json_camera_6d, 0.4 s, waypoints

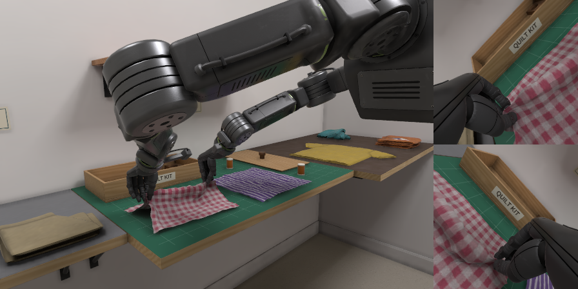R -30 109 907, -4 97 24, -75 -19 63, 0, tips 14 33 104, 19 43 106, 3 37 105, -11 38 102, -24 40 92. L -182 137 771, -3 97 25, 58 22 -78, 0, tips 16 -36 102, 17 -48 104, 4 -36 105, -11 -38 103, -24 -40 91. Base. Camera 336, -2 -98 -19
{"right": {"position": [-0.030, 0.109, 0.907], "rotation": [-0.659, 0.158, -0.736, -0.751, -0.189, 0.632], "gripper": 0.000, "thumb": [0.014, 0.033, 0.104], "index": [0.019, 0.043, 0.106], "middle": [0.003, 0.037, 0.105], "ring": [-0.011, 0.038, 0.102], "little": [-0.024, 0.040, 0.092]}, "left": {"position": [-0.182, 0.137, 0.771], "rotation": [0.814, -0.122, 0.568, 0.580, 0.221, -0.784], "gripper": 0.000, "thumb": [0.016, -0.036, 0.102], "index": [0.017, -0.048, 0.104], "middle": [0.004, -0.036, 0.105], "ring": [-0.011, -0.038, 0.103], "little": [-0.024, -0.040, 0.091]}, "base": [0.000, 0.000, 0.000]}

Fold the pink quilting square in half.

{"right": {"position": [-0.060, 0.049, 0.929], "rotation": [-0.659, 0.154, -0.736, -0.736, -0.335, 0.588], "gripper": 0.000, "thumb": [0.014, 0.045, 0.099], "index": [0.017, 0.032, 0.101], "middle": [0.004, 0.033, 0.103], "ring": [-0.011, 0.038, 0.102], "little": [-0.023, 0.040, 0.092]}, "left": {"position": [-0.212, 0.077, 0.792], "rotation": [0.813, -0.120, 0.569, 0.569, 0.368, -0.736], "gripper": 0.000, "thumb": [0.014, -0.043, 0.100], "index": [0.017, -0.042, 0.102], "middle": [0.004, -0.034, 0.103], "ring": [-0.011, -0.038, 0.103], "little": [-0.023, -0.040, 0.091]}, "base": [0.000, 0.000, 0.000]}
